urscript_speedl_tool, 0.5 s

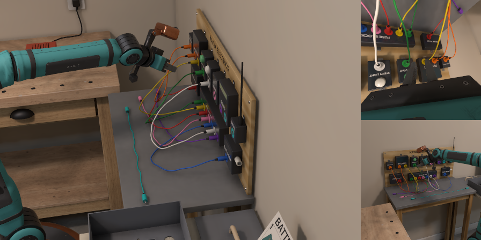R -63 856 1755, 58 58 57, -70 1 71, 22. Camera 1088, -2 52 85, 100 3 0

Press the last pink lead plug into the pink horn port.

speedl(in_tool([0.107, 0.233, 0.145, -1.05, -0.01, -0.73]), a=5)
rq_move(205)
